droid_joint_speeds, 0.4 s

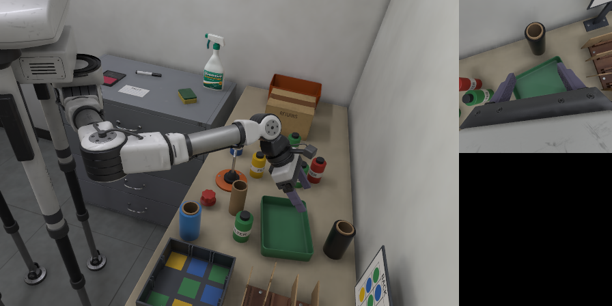R joints 84 98 -87 94 -112 66 53, 787 -404 160, 50 -38 -78, -59 -81 1, 84. Torso joints 583. Base. Camera 366 -893 742, 29 74 -61, 95 -29 11

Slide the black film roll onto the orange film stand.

[-0.47, -0.11, -0.05, -0.96, 0.04, -0.23, -0.47, 0.23, 0.000, 0.000, 0.000, 0.000]
